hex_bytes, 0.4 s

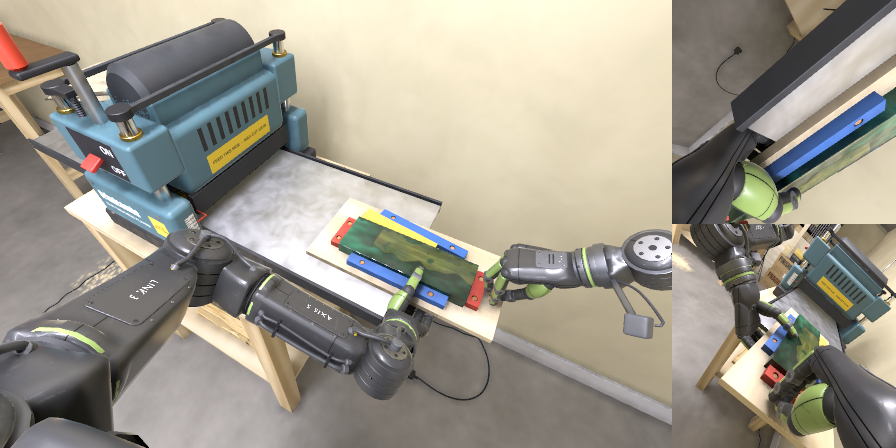R 287 520 303, -20 98 9, -90 -22 38, 0, tips 13 42 122, 24 48 125, 5 51 126, -10 41 60, -22 40 54. L 152 528 346, 50 -14 86, -6 -99 -12, 36, tips 15 -25 124, 22 -77 126, 4 -77 126, -13 -76 122, -28 -73 110. Base. Head 16 47. Camera 1411, 0 73 68, 100 0 0

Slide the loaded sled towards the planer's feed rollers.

7518D58696A3815760FFF8008008008008008008008008008008008008008008007D28416AD8008008006607FF8828007F178E7F580077C7E880C77E7F680B7647F2800800800800800
